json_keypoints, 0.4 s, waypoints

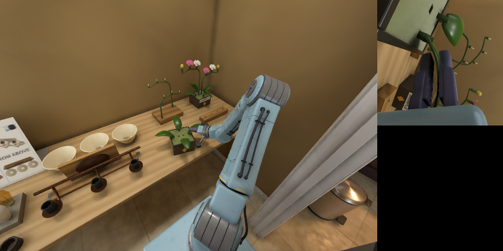R 503 -234 121, 87 39 -31, 3 59 81, 8. Camera 9 136 695, 61 -43 -66, -58 -82 0
{"arm": {"points": [399.4, -280.9, 158.2, 502.9, -242.6, 109.1, 503.7, -225.9, 132.0]}}

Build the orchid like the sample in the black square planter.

{"arm": {"points": [399.9, -280.8, 157.7, 502.6, -244.7, 103.3, 503.7, -221.3, 135.9]}}
